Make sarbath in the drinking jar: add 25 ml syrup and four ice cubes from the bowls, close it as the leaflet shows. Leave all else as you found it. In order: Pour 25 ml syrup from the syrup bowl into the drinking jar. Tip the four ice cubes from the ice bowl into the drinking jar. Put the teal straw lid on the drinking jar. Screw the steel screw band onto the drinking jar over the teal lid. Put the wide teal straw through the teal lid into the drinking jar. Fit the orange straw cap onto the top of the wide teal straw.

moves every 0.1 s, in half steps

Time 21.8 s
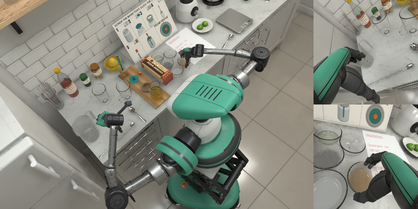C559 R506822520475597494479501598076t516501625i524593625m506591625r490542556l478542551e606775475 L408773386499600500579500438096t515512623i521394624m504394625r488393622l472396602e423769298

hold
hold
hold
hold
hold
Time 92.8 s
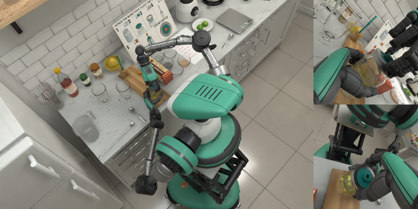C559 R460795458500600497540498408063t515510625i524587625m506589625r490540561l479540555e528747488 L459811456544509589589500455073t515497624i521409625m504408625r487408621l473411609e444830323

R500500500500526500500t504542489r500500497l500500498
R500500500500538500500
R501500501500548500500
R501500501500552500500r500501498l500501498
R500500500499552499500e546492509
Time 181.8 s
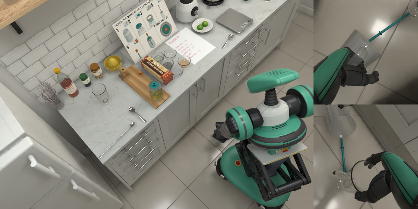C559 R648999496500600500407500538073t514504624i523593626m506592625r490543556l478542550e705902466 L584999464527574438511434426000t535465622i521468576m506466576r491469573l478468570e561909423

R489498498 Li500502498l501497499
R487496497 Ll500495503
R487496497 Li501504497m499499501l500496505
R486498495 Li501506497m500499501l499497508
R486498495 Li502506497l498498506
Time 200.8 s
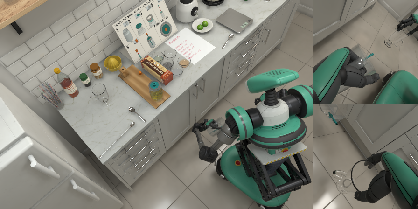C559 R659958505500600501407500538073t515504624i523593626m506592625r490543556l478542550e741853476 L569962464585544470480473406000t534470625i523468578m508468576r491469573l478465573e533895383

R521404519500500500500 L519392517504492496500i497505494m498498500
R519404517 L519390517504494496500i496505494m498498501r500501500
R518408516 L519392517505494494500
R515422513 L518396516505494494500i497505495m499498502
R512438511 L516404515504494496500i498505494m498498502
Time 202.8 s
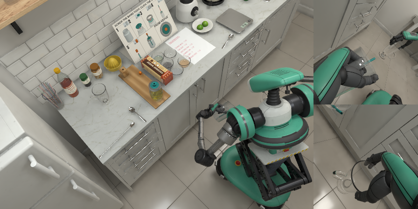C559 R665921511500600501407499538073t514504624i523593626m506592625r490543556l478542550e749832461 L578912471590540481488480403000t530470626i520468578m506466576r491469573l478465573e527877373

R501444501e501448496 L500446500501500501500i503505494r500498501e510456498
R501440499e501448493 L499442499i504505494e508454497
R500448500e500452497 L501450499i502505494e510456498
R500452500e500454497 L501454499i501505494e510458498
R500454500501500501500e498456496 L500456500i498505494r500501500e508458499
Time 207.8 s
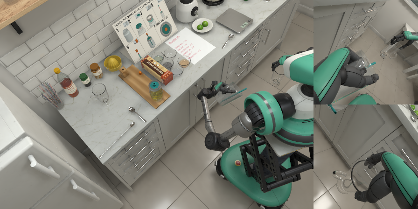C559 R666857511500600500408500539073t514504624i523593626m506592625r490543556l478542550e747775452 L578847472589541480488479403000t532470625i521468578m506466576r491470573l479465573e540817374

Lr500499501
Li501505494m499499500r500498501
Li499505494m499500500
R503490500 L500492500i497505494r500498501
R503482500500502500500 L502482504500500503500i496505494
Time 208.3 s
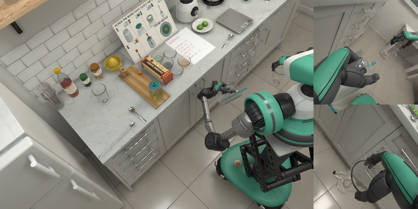C559 R666856511500600500408500539073t514504624i523593626m506592625r490543556l478542550e747774452 L578847472589541480488479403000t532470625i521468578m505466577r491468574l479465573e539817374

R506466500500506500500 L502466507500500506500i496504494r500501500
R507452501500508500500t504535495 L503454511499502507500m501500500r500502499
R513434503500508500500 L505438515498502509500i498505494r500503498
R514422505500510500500 L507424519499502510500i500505494r500501499
R516412503499512501500 L506412521499502513500i502505494
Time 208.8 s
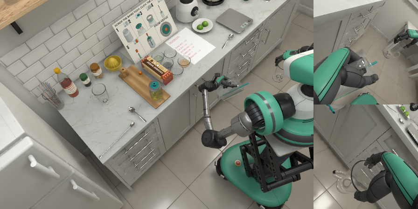C559 R669843512500600501411500546073t516504624i523594626m506592625r490543556l478542550e750768449 L579834476586547479489478403000t530470626i519468578m506466577r491470573l479465573e535814377

R517408505499514501500 L507406522499504513500i503505494
R519406503500514500500 L508404521499504513500i504505494
R517406505500514500500 L507406519499502513500
R517406505500514500500 L505406518500502516500i502505494
R517404505497514500500 L507404517500502516500i499505494
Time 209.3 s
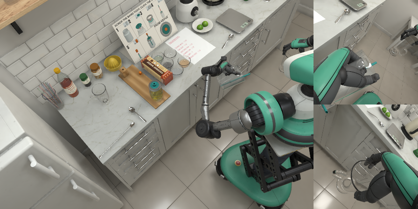C559 R674819513500600501418500557073t516504624i523594626m506592625r490543556l478542550e754758443 L581809481579557477490475404000t533470625i523468578m506466577r491469573l479465573e528806390

R517404505497514500500t501535495i499483501 L509404516498504514500i497505494
R517406505500514500500 L509404516499504513500i496505494
R517406505500512500500 L508408515501502514500i496504494
R519406506500512500500 L506414514501502514500
R517408505500512500500 L506426511501502511500i498505494
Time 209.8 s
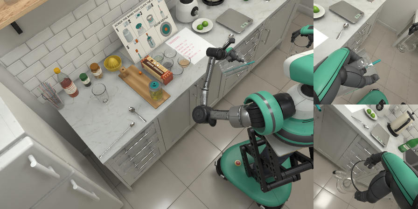C559 R678794515500600500425500566073t515504624i523593626m506592625r490543556l478542550e756754439 L583786485570567475491473404000t530470626i519468578m506466577r491469573l479465573e525796406

R516414503500512500500 L505440510499502510500i501505494m499500500l501500501
R513428503499510501500 L502458507i503505494
R510442504499508501500 L502472504500502503500i503505494l501500501
R507458501500506500500 L501486501i504505494
R506472500500504500500 Lm501500500
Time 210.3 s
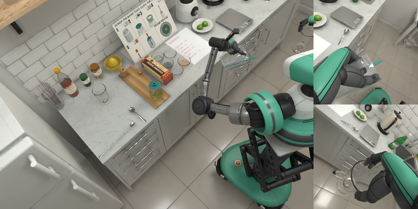C559 R682777516500600500431500573073t515504624i523593626m506592625r490543556l478542550e755754441 L583776487566570474491473404000t533470625i522468578m505466577r491469573l479465573e526790414

R503486500 Li501505494l500500499
Li499505494m501499499
Li497505494m501499499
Li496504494m500499499
Li496504494l501500501
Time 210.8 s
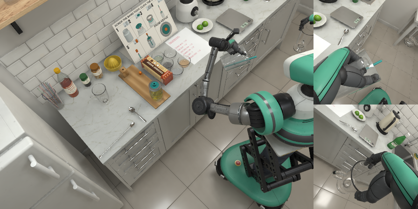C559 R682776516500600500432500573073t515504624i523593626m506592625r490543556l478542550e755754441 L583776487567570474491473404000t531470625i521468578m507465576r491469573l479465573e526790414

R500496497 Lm499500500
Li498505494m498501501l501499501
Li501505494 B501501500
Li503505494 B502502500
Li503505494l501499499 B502502500
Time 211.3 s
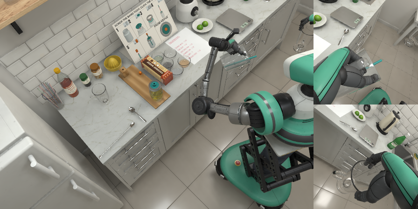C559 R682775516500600500432500573073t515504624i523593626m506592625r490543556l478542550e754754441 L583776487566570474491473404000t531470626i521468578m504466577r491469573l479465573e525790414

Li504505495m501500500l500500499 B503503500
B504503500
Li501505494 B504504500
Li499505494l500501500 B504504500
Li497505494l501501500 B505505500
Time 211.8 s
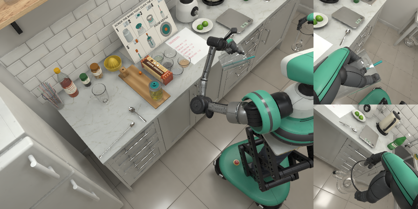C559 R679776517500600500432500573073t515504624i523593626m506592625r490543556l478542550e752754443 L581776489567570474491473404000t533470625i522468578m505466577r491469573l479465573e523790416

Li496505494l501501501 B506505500
Li496504494l501501501 B507506500
B507506500
Lm501499499l501500500 B507507500
Li500505494l500499499 B507507500
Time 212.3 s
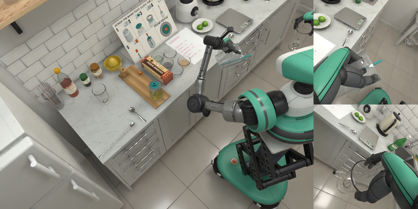C559 R675776520500600500432500573073t515504624i523593626m506592625r490543556l478542550e748754445 L577776491567570474491473404000t530470626i519468577m506466577r491469573l479466574e519790418

Li502505494m501499498l500498498 B507507500
Li503505494l500497498 B508507500
Li504505494 B508507500
Lm499500500 B508507500
Lm498500501l501501501 B508508500
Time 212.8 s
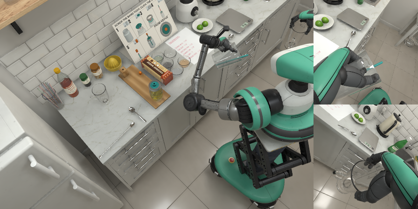C559 R670776522500600500432500573073t515504624i523593626m506592625r490543556l478542550e743754448 L572776494567570474491473404000t533470625i522468578m506465575r491469573l479463571e514790421

Li500505494m498501502l502502502 B508508500
R499496499 Li497505494m499501503l502503500 B508508500
Ll502503500 B508507500
Li496504494m501500500l500501500 B508507500
Li496504494l499499501 B508507500
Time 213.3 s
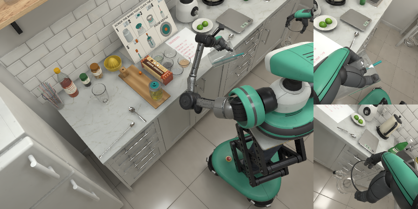C559 R665775525500600500432500573073t515504624i523593626m506592625r490543556l478542550e738754451 L566776497567570474491473404000t531470626i520468578m505466578r491470573l480467573e509790424

Li497504494m501499498l499497501 B507507500
Li499505494l499496500 B507507500
Li502505494 B507506500
Li503505495 B506506500
Li503505495m501500499l501501500 B505505500
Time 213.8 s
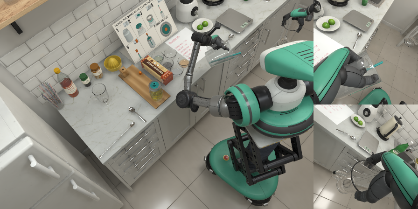C559 R661775528500600500432500573073t515504624i523593626m506592625r490543556l478542550e734754453 L562776499567570474491473404000t531470625i521468578m506465577r491469573l478463573e504790426

Li504505495l502504500 B505505500
Li503505494l502505499 B505504500
Li501505494l502504499 B505504500
Li498505494m499500500l501501499 B504503500
Li497505494m498500500l500498500 B503503500
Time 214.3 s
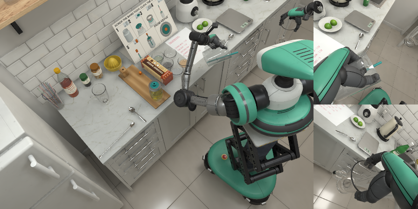C559 R658776530500600500432500573073t515504624i523593626m506592625r490543556l478542550e731754455 L559776501567570474491473404000t533470625i522468578m506466576r491469573l479468572e502790428

Li496504494m498500501l499495501 B502502500
Li496504494l499495501 B502502500
Lm500500501l499495502
Li499505494m501500500l500498501
Li501505494l501501501
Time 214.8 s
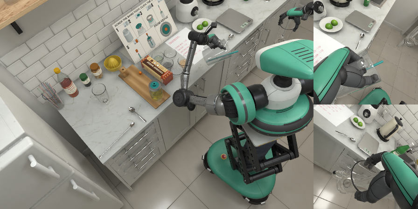C559 R657775530500600500432500573073t515504624i523593626m506592625r490543556l478542550e730754455 L558776501567570474491473404000t530470626i519468577m505466577r491469573l478462574e501790428

Li503505495l502505499 B501501500
Li503505494 B503503500
Li504505494l502504498 B504504500
Lm501500499 B504504500
Li501505494m501499499l501500498 B505505500
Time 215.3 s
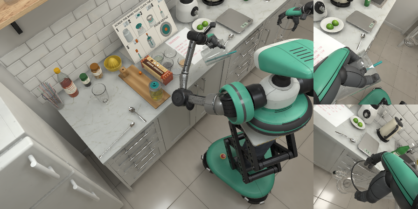C559 R655776531500600500432500573073t515504624i523593626m506592625r490543556l478542550e728754456 L556776502567570474491473404000t533470625i523468578m506466577r491469573l480467573e499790429

Li499505494m501499498l500499500 B506506500
Li497505494l499498500 B507506500
Li496505494m499499499l499497502 B507506500
Li496504494m499500500l500497502 B508507500
Lm498500501l500497503 B508507500
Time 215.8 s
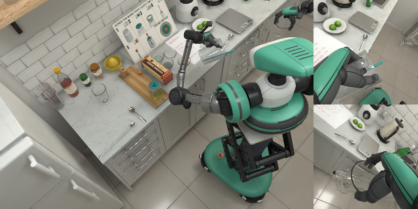C559 R651776533500600500432500573073t515504624i523593626m506592625r490543556l478542550e724754459 L552776505567570474491473404000t531470626i520468578m506465576r491469573l478464573e495790432

Li498505494m499501502l500499502 B508507500
Li501505494m499501502l501501501 B507507500
Li503505494m500501502l502503498 B507507500
Li503505494m501500500l502504497 B507507500
Li504505494m501499499l501502497 B507507500
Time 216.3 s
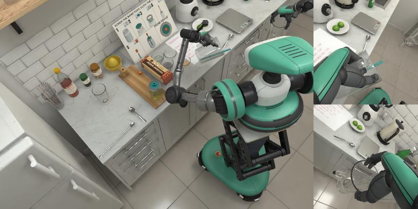C559 R646775536500600500432500573073t515504624i523593626m506592625r490543556l478542550e719754461 L548776507567570474491473404000t532470625i521468578m505466578r491469573l479466573e490790434

Ll500500499 B507506500
Li501505494 B506505500
Li499505494m501500499 B505504500
Li497505494m501500498 B504504500
Li496504494m501500497l500499501 B503503500
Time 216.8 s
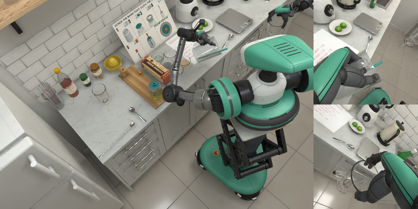C559 R643776538500600500432500573073t515504624i523593626m506592625r490543556l478542550e716754463 L544776509567570474491473404000t532470625i521468578m506466577r491469573l479466572e486790436

Li496504494l500498501
Lm499500499l500498502 B501501500
Li499505494m499500500
Li501505494m498500502
Li503505494m499500503l501501500
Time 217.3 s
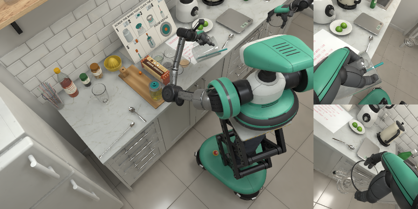C559 R642776538500600500432500573073t515504624i523593626m506592625r490543556l478542550e715754464 L543776510567570474491473404000t530470626i520468578m505466576r491469573l478464574e486790437

Li503505494m499500503l501502498
Li504505494m501499502l502503497
Li502505494m501500499l501501498
Li501505494
Li498505494l500499501
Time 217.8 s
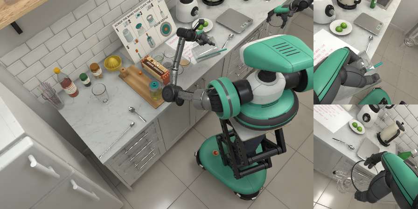C559 R642775538500600500432500573073t515504624i523593626m506592625r490543556l478542550e715754464 L543776510567570474491473404000t533470625i522468578m506466578r491469573l479466572e486790437

Li497505494m500500498
Li496504494l500499501
Li496504494m501500498
Ll500499501
Li499505494m501499499
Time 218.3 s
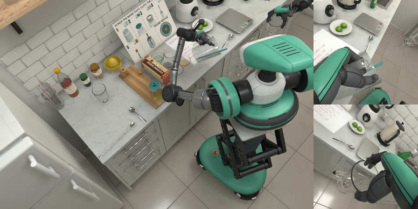C559 R642775538500600500432500573073t515504624i523593626m506592625r490543556l478542550e715754464 L543776510567570474491473404000t530470626i519468577m506466576r491469573l479465573e486790437

Li501505494
Li503505494m499499500
Li503505494m499500501l501500500
Li504505495m498500502
L499498504l501501499
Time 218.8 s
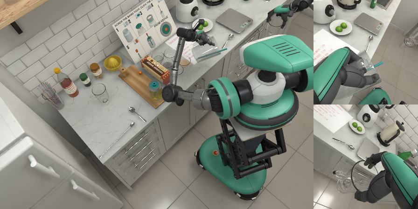C559 R642775538500600500432500573073t515504624i523593626m506592625r490543556l478542550e715754464 L543776510567570474491473404000t533470625i522468578m505465577r491469573l479465573e486790437

L495498512500502503500i501505494m499501501l501501499
L493496523499504504500i499505494m501501500l501501499
L489492536499506507500i497505494m502501499
L485490551499508510500i496505494m501500499
L481490563499508513500l500499500
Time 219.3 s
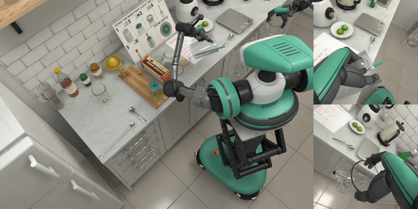C559 R642775538500600500432500573073t515504624i523593626m506592625r490543556l478542550e715754464 L541775517562573470488471405000t531470625i521468578m506466577r491469573l479466572e488786444

L479490569498510514500i497504494l500498501
L479488572498510514500m500499499
L480488571500510516500i500505494m500498499l500498502
L481492569500510516500i502505494m500498499
L487498560500512518500i503505494l501500501
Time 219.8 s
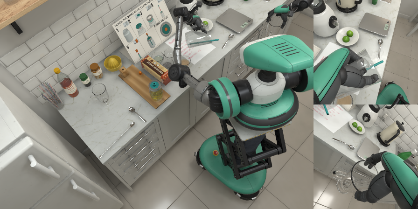C559 R642775538500600500432500573073t515504624i523593626m506592625r490543556l478542550e715754464 L534773536549579463483467407000t531470626i520468578m506465576r491469573l478464574e498771460

L490504550500514521500i504505494l501502499
L497512537501516523500m500501499l502504498
L503518527501516523500i502505494m501502500l502504496
L507524517502518525500i499505494m501503500l502503496
L510528509500518527500i497505494l502500497
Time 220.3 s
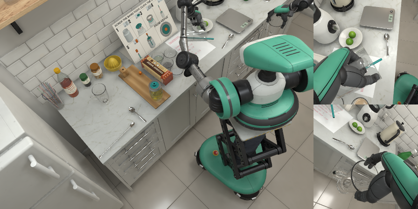C559 R642776538500600500432500573073t515504624i523593626m506592625r490543556l478542550e715754464 L533777545527586456476462411000t533470625i522468578m506466577r491469573l480468571e509760468

L512530508500518527500i496504494m500501500l501498499
L512528508502518525500i496504494m499499500l500495501
L510524506501518523500l499495502
L509520502501514517500i498504494l499495503
L506514502501510511500i501505494m500499500l499497504
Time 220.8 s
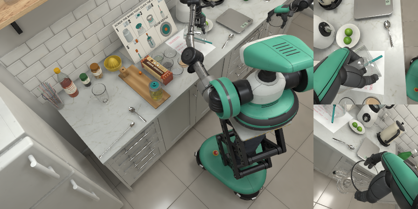C559 R642776538500600500432500573073t515504624i523593626m506592625r490543556l478542550e715754464 L535784547502589454471456415000t530470626i519468577m506466576r491469573l479463573e515758471

L504508501501506508500i503505494l500500503
L503502500i503505494l501503501
Li503505494l502505499
Li500504495l502504498
Li499503496l502504495
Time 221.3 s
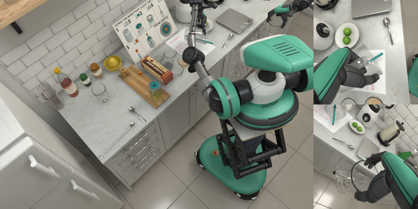C559 R642776538500600500432500573073t515504624i523593626m506592625r490543556l478542550e715754464 L535785547497589454471455416000t533470625i522468577m506466576r491469573l479466576e517758471

Li499503497l502502492
hold
Li500503497l501499496
Ll500496500
Li500504495l499495502
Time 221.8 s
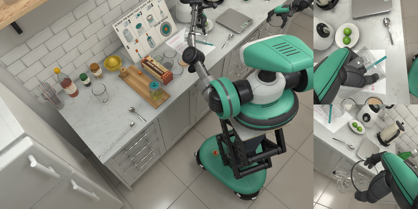C559 R642776538500600500432500573073t515504624i523593626m506592625r490543556l478542550e715754464 L535785547497589454471455416000t532470625i521467578m506466576r491469573l480467569e517758471

Li499505495l499496504
Ll499496506
Ll500498505
Ll501501503
Li500506496l502505499
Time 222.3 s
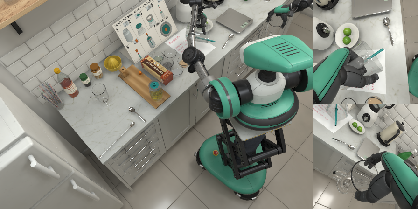C559 R642776538500600500432500573073t515504624i523593626m506592625r490543556l478542550e715754464 L535785547497589454471455416000t531470625i521468578m506466576r491469573l478462577e517758471

Ll502504497
Li500505495l502504494
Li500504496l502503492
Li500503496l502502492
Ll501500495
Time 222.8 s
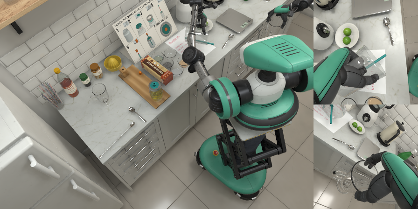C559 R642775538500600500432500573073t515504624i523593626m506592625r490543556l478542550e715754464 L535785547497589454471455416000t532470625i521468578m506466576r491469573l480468570e517758471

Li500503497l500497498
Lt499487497i500505494l499495502
Lt499491498l499495503
Lt500493499l499496506
Li500505495l500497506
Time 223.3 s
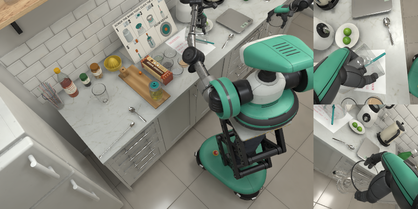C559 R642776538500600500432500573073t515504624i523593626m506592625r490543556l478542550e715754464 L535785547497589454471455416000t531468625i521468577m506466576r491469573l478463573e517758471

Ll501500504
Lt501493499i500505495l502504500
Lt501493499l502504498
Ll502504495
Ll502503492
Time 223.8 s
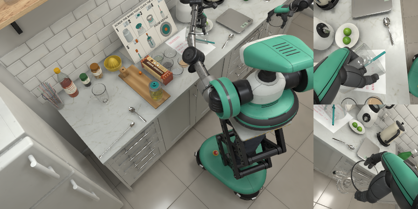C559 R642776538500600500432500573073t515504624i523593626m506592625r490543556l478542550e715754464 L535785547497589454471455416000t532470625i521468578m506466576r491469573l479465576e517758471

Li500505494l502502492
Li500503496l502501494
Ll501498497
Lt498488498i500505494l500496500
Lt499491499i499505494l499495503
